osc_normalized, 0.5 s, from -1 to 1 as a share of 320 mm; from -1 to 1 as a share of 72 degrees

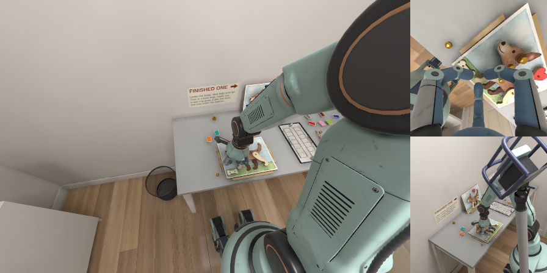R 300 7 71, 0 -1 -100, 36 -93 1, 21, tips 0 -19 133, 16 9 133, -16 9 133. Base. Camera 46 195 665, 57 -12 -81, -21 -98 0

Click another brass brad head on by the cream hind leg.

[-0.079, 0.211, -0.036, 0.004, 0.000, -0.158, 0.70, 0.000, 0.000, 0.000, 0.000, 0.000, 0.000, 0.000, 0.000, 0.000, 0.000, 0.000, 0.000]
